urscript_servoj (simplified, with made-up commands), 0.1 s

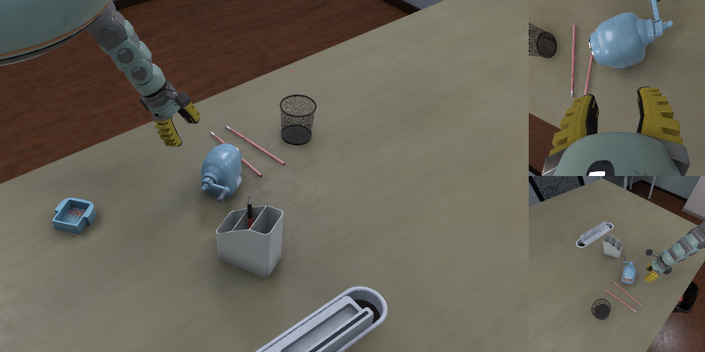R joints 69 -18 -21 21 -63 -2 44, 387 36 124, 20 -37 -91, -98 -2 -21, 53. Torso joints 936. Camera -416 -617 946, 64 35 -69, 49 -87 1
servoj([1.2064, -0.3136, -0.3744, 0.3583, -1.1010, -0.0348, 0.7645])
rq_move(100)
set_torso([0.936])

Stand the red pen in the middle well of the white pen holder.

servoj([1.2012, -0.3186, -0.3846, 0.3619, -1.1085, -0.0323, 0.7534])
rq_move(104)
